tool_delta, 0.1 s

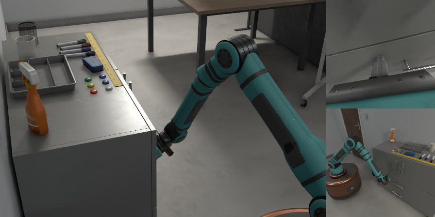R -122 1148 1532, -82 50 -29, -33 0 94, 0. Camera 1276, 0 50 87, 100 -1 0

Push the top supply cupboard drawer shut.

R490500462500500500540
